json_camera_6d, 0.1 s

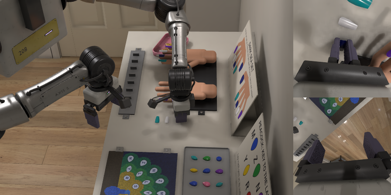R -118 39 1392, 6 74 67, -58 57 -58, 94. L 121 68 1729, 6 74 67, -8 -67 74, 15. Base. Camera 1232, -6 -74 -67
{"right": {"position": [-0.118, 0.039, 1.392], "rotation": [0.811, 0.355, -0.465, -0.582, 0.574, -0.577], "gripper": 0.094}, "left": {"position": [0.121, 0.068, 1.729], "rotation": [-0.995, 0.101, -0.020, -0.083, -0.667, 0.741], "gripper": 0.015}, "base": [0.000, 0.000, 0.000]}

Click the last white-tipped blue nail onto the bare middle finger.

{"right": {"position": [-0.119, 0.039, 1.392], "rotation": [0.811, 0.355, -0.465, -0.582, 0.573, -0.577], "gripper": 0.094}, "left": {"position": [0.120, 0.058, 1.721], "rotation": [-0.993, 0.113, -0.033, -0.100, -0.665, 0.740], "gripper": 0.000}, "base": [0.000, 0.000, 0.000]}
